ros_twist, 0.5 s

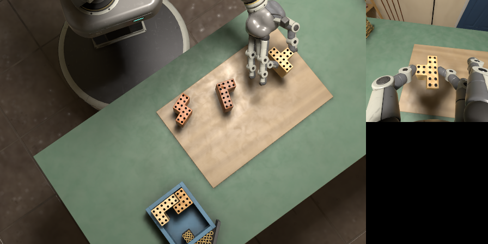R 413 455 129, 71 28 -64, 37 -93 0, 48, tips 0 -37 175, 30 104 173, 0 34 177, -30 101 174. Base. Camera 675 68 1355, -14 4 -99, 33 94 -1

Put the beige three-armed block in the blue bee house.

twist: {linear: {x: 0.166, y: -0.202, z: 0.064}, angular: {x: 0.00, y: 0.00, z: -0.03}}
gripper: {position: 0.033}
thumb: {thumb_x: 0.000, thumb_y: 0.000, thumb_z: 0.000}
index: {index_x: 0.000, index_y: -0.006, index_z: 0.002}
middle: {middle_x: 0.000, middle_y: 0.000, middle_z: 0.000}
ring: {ring_x: 0.000, ring_y: -0.002, ring_z: 0.001}
cmd_vel: {linear: {x: 0.000, y: 0.000}, angular: {z: 0.000}}
